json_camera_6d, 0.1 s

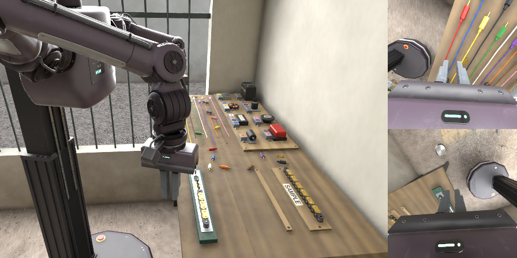R -51 141 632, -2 90 44, -97 -12 20, 10. L -90 -168 1546, -3 90 43, 91 -16 39, 17. Base. Camera 596, 2 -90 -44
{"right": {"position": [-0.051, 0.141, 0.632], "rotation": [-0.233, 0.419, -0.878, -0.972, -0.121, 0.200], "gripper": 0.010}, "left": {"position": [-0.090, -0.168, 1.546], "rotation": [-0.416, -0.405, 0.814, 0.909, -0.156, 0.387], "gripper": 0.017}, "base": [0.000, 0.000, 0.000]}

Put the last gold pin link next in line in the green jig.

{"right": {"position": [-0.051, 0.140, 0.631], "rotation": [-0.232, 0.421, -0.877, -0.972, -0.121, 0.200], "gripper": 0.010}, "left": {"position": [-0.098, -0.195, 1.600], "rotation": [-0.439, -0.403, 0.803, 0.898, -0.174, 0.404], "gripper": 0.017}, "base": [0.000, 0.000, 0.000]}
